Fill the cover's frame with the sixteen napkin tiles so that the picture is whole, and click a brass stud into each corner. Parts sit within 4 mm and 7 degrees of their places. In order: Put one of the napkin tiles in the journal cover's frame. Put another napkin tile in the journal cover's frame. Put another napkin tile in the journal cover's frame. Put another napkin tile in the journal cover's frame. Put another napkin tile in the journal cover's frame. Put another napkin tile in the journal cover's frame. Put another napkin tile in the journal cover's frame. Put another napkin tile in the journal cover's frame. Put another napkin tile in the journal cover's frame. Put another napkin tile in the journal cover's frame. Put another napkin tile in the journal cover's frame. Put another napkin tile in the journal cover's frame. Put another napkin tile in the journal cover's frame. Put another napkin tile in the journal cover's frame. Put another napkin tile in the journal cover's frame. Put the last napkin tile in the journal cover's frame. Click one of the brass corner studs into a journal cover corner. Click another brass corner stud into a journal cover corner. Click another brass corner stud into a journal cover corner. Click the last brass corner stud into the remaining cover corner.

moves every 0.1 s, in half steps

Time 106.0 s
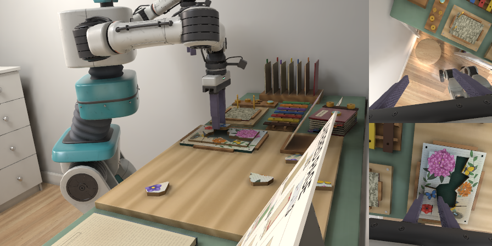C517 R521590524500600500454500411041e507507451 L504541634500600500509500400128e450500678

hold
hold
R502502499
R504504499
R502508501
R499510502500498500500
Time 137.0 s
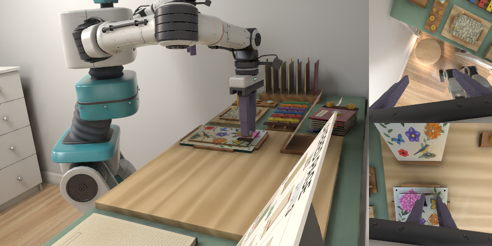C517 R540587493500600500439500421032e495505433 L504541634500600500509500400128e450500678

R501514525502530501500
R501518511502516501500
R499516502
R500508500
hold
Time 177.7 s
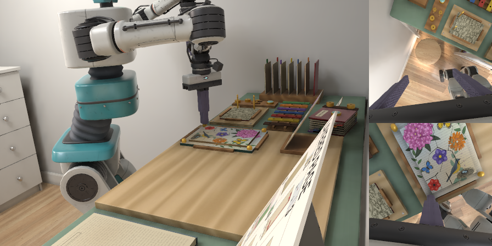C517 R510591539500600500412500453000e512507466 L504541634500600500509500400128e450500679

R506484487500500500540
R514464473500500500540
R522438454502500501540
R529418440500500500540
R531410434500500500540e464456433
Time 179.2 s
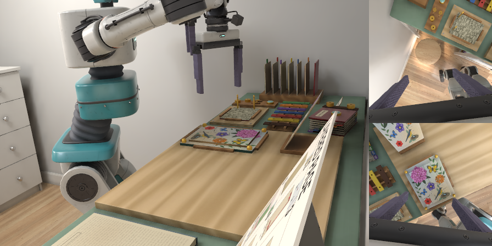C517 R522557513499600500412500453128e498493442 L504541634500600500509500400128e450500678

hold
hold
hold
hold
hold
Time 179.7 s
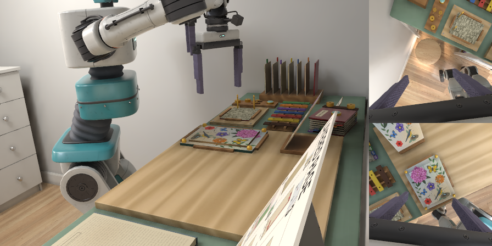C517 R522557513499600500412499453128e498493442 L504541634500600500509500400128e450500678

done
